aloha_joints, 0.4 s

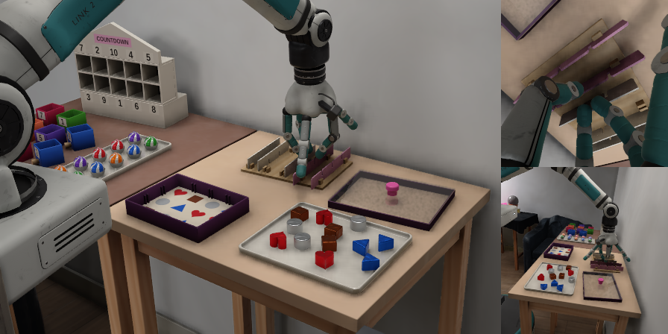R joints 15 53 73 1 51 -100, 712 -167 51, 6 0 -100, 9 100 1, 16, tips 0 -16 147, 109 -35 132, 9 13 146, -9 13 146, -113 -36 129. Torso joints 661. Camera -480 -670 613, 80 43 -42, 46 -89 -4
[0.258, 0.928, 1.269, 0.022, 0.886, -1.752, 0.10, 0.000, -0.016, 0.147, 0.109, -0.035, 0.132, 0.009, 0.013, 0.146, -0.009, 0.013, 0.146, -0.113, -0.036, 0.129, 0.661]

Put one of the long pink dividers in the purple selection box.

[0.260, 0.944, 1.292, 0.019, 0.829, -1.745, 0.09, 0.000, -0.014, 0.147, 0.113, -0.036, 0.129, 0.008, 0.012, 0.146, -0.008, 0.012, 0.146, -0.113, -0.036, 0.129, 0.661]
